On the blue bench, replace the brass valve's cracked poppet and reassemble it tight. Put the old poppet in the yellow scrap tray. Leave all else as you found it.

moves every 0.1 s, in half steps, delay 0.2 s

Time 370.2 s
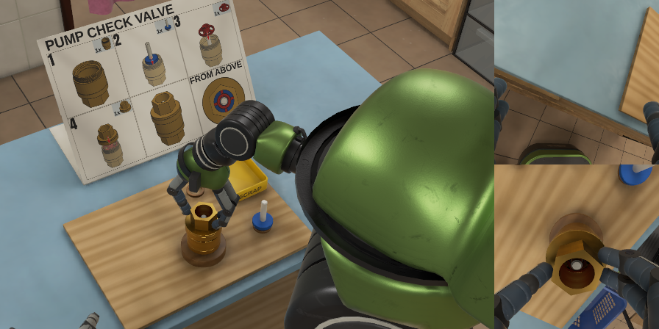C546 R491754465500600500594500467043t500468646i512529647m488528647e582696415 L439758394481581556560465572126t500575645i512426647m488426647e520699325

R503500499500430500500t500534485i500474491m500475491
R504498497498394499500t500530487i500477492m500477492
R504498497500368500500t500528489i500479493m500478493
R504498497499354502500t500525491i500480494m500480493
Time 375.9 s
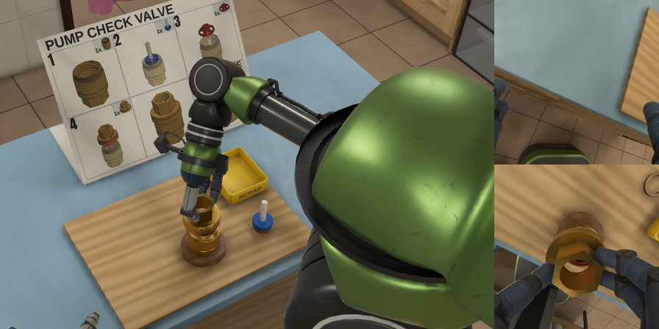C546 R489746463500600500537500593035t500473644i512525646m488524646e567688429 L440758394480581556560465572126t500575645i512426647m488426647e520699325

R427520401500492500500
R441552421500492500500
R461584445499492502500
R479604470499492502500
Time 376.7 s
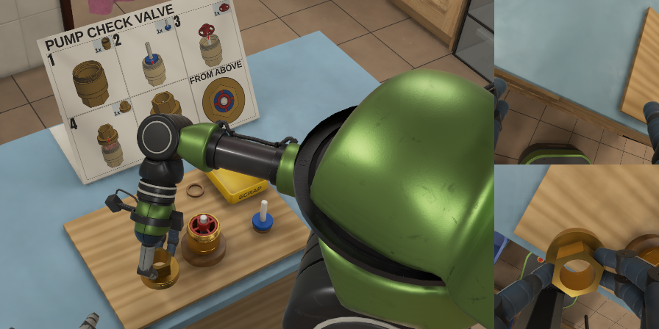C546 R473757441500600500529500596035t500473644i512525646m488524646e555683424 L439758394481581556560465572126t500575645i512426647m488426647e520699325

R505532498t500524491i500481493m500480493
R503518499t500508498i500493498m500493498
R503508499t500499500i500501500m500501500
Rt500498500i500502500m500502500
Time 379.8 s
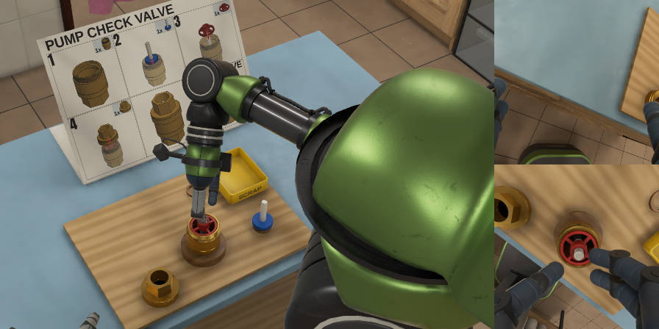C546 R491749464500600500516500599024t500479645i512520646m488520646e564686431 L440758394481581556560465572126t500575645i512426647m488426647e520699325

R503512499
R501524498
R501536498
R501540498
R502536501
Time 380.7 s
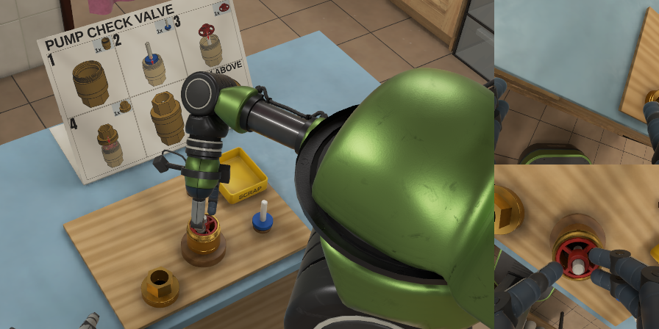C546 R491756465500600500516500599025t500478646i512520646m488521646e563685432 L439758394481581556560465572126t500575645i512426647m488426647e520699325

Rt500504500i500496500m500496500
Rt500505500
Rt500505500i500495500m500495500
Rt500505500i500495500m500495500
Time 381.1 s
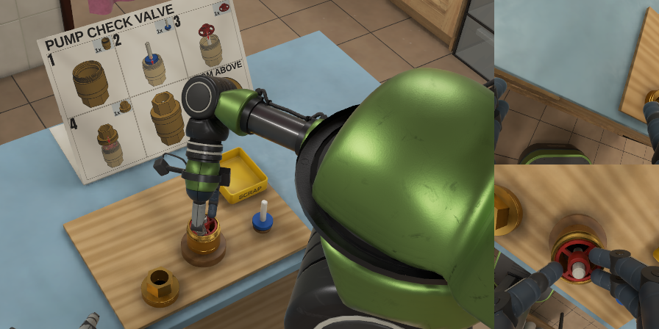C546 R491758465500600500516500599024t500479646i512520646m488520646e563685432 L440758394481581556560465572126t500575645i512426647m488426647e520699325

Rt500502500i500499500m500498500
Rt500503498i500498499m500499499
Rt500506497i500496498m500497498
Rt500508497i500494498m500495498
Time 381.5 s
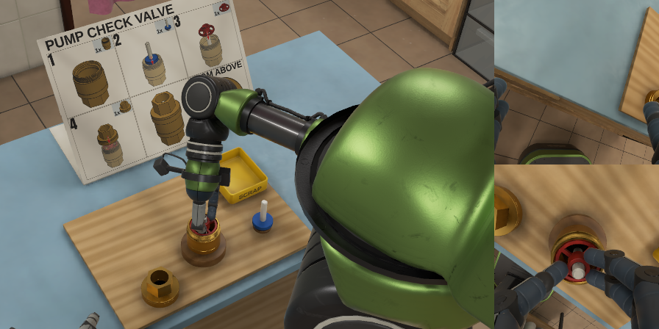C546 R491758465500600500516500599015t500483646i512516647m488516647e563685432 L440758394481581556560465572126t500575645i512426647m488426647e520699325

hold
Ri500494498m500494498
hold
hold
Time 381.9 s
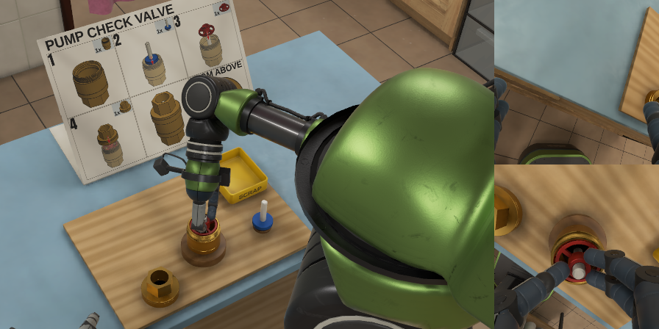C546 R491758465500600500516500599013t500485645i512516646m488515646e563685432 L440758394481581556560465572126t500575645i512426647m488426647e520699325

R503482499
R503462499
R498442504500504500500
R494434513500510500500
R486448529500520500500
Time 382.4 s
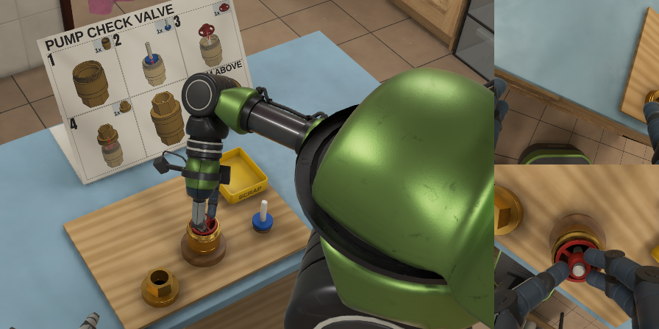C546 R491756465500600500516500599013t500485645i512516646m488515646e563685432 L439758394481581556560465572126t500575645i512426647m488426647e520699325

R475468546500532500500
R467486557500540500500
R464496563500546500500
R464500563502548501500
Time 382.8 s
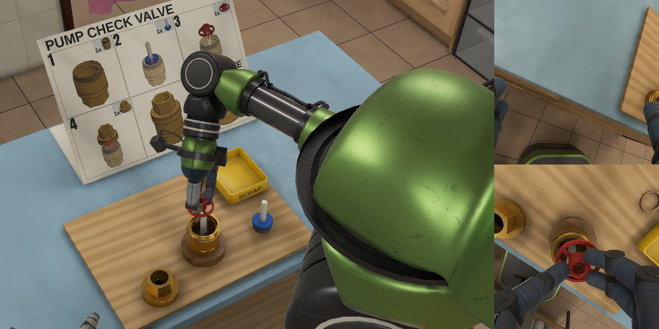C546 R489747468500600500525500597013t500485645i512516646m488515646e562684433 L440758394481581556560465572126t500575645i512426647m488426647e520699325

R468504560501548503500
R473514549501548503500
R479528537501548503500
R488546523502548501500
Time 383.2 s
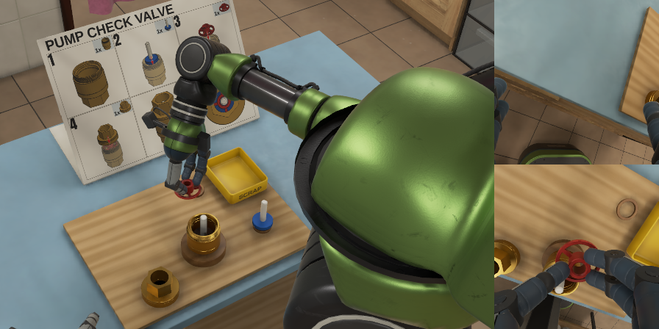C546 R483747477501600500546500589013t500485645i512516646m488515646e558679440 L439758394481581556560465572126t500575645i512426647m488426647e520699325

R494560513502546501500
R498570504502546501500
R500574500502546501500
R503574499502546501500
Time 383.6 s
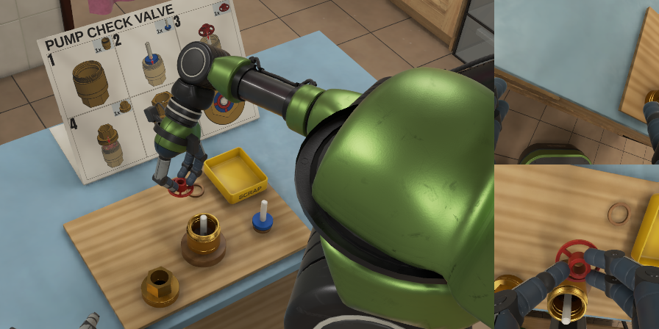C546 R480754483500600500570500571013t500485645i512516646m488515646e556676442 L440758394480581556560465572126t500575645i512426647m488426647e520699325

R503568499502544501500
R503558499501536503500
R501548498501528503500
R503538499
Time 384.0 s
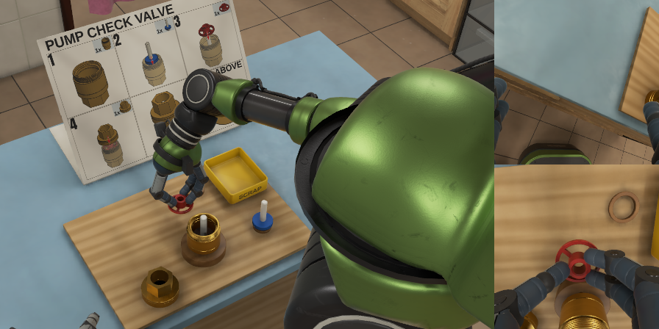C546 R479766484501600500586499551013t500485645i512516646m488515646e556676442 L440758394481581556560465572126t500575645i512426647m488426647e520699325

R504530497500510500500t500505499i500495498m500496499
Rt500502500i500498500m500499500
Rt500499500i500501500m500501500
Rt500498500i500502500m500502500
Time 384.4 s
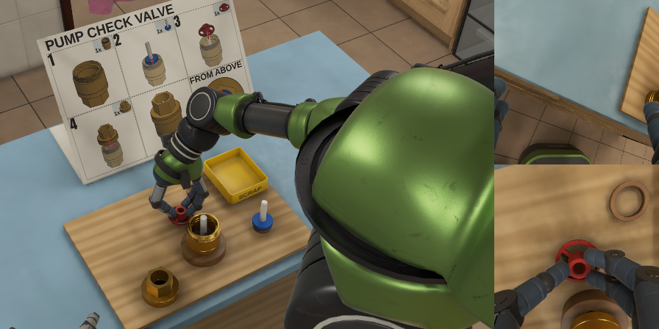C546 R479773484500600500591500541013t500485645i512516646m488515646e554674443 L440758394480581556560465572126t500575645i512426647m488426647e520699325

R504498497t500497500i500504500m500503500
Rt500497500m500503500
Rt500497500
Rt500497500m500502500
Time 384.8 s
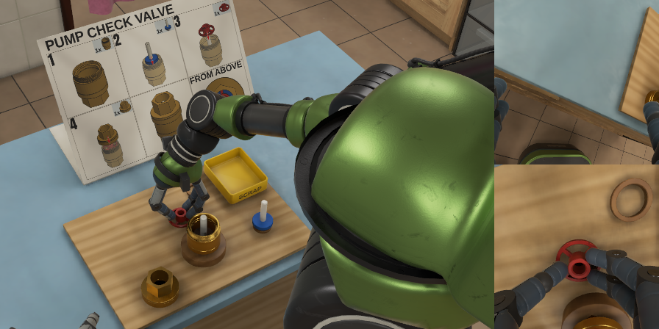C546 R479774484500600500592500539018t500482645i512518646m488517646e553672444 L440758394481581556560465572126t500575645i512426647m488426647e520699325

Ri500501500
hold
Rm500501500
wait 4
R504496497
R504494497
hold
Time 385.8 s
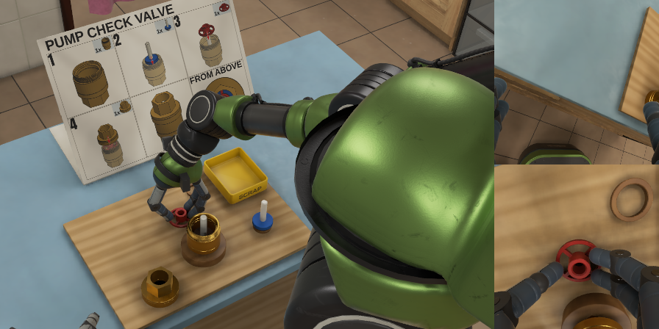C546 R479774484500600500592500539025t500478645i512521647m488521646e552672444 L440758394481581556560465572126t500575645i512426647m488426647e520699325

hold
hold
hold
R504478497
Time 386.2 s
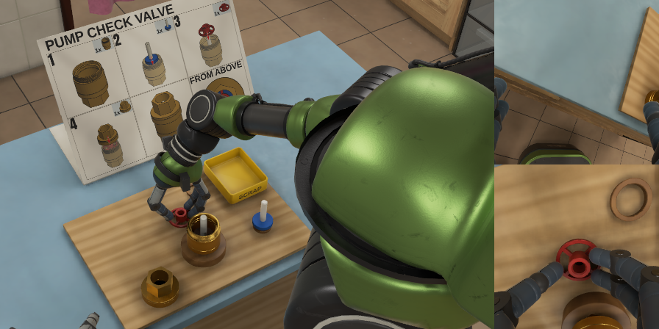C546 R479774483500600500592500539025t500478645i512521647m488521646e553673444 L440758394481581556560465572126t500575645i512426647m488426647e520699325

R504454497
R504420497
R504392496502498501500t500503500i500496500m500496500
R509380491504490500500t500503499i500498499m500499499
R513386482509480500500t500506498i500495499m500496499
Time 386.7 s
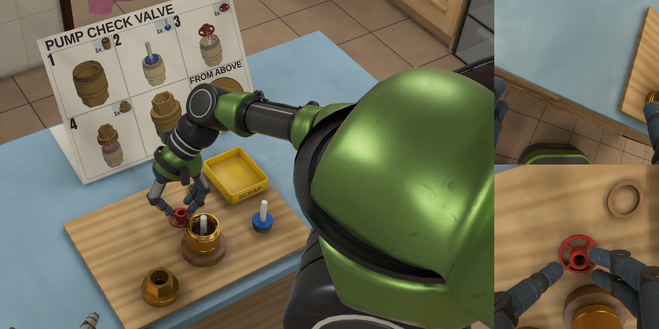C546 R479768483500600500592500539025t500478645i512521647m488521646e557678440 L439758394481581556560465572126t500575645i512426647m488426647e520699325

R517416475513470500500t500501500i500499500m500500501
R519452467515462501500t500502500i500498500m500498500
R520478465517456502500t500499502i500500501m500499501
R521490463517454502500t500501500i500499500m500498500
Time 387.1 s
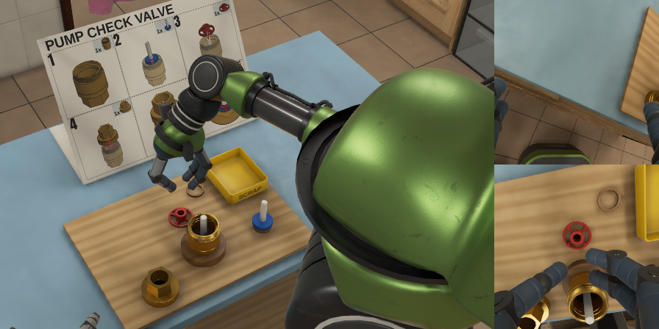C546 R480752482499600503589500545018t500483644i512517646m488518646e564685434 L440758394481581556560465572126t500575645i512426647m488426647e520699325

R522496464518454500500t500499500i500501500m500499500
R522498464520454501500
R521498463520454501500
R521498462519454503500
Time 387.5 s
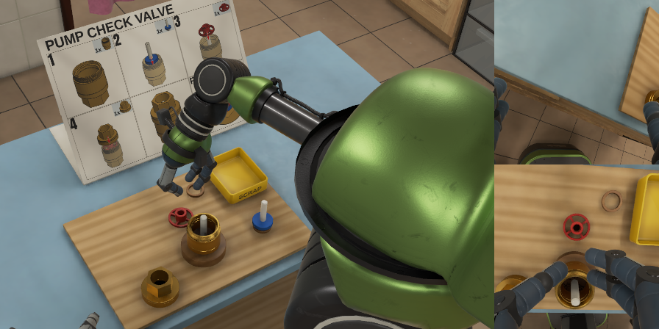C546 R484748476496599513574494567017t500483645i512516646m488517646e568688429 L440758394481581556560465572126t500575645i512426647m488426647e520699325

R521498463517452502500
R522500464517452502500
R521500466517454502500
R521498468517458502500
